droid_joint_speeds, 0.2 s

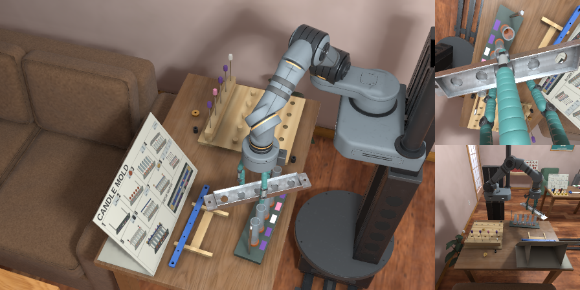R joints 5 -75 35 85 -19 69 -99, 355 379 227, 0 1 -100, 49 87 1, 74. Torso joints 800. Base. Camera 241 1234 1498, 16 -60 -78, -97 -25 -1

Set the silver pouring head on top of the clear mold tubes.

[0.08, -0.14, -0.10, 0.20, 0.05, -0.14, -0.63, 0.50, 0.000, 0.000, 0.000, 0.00]
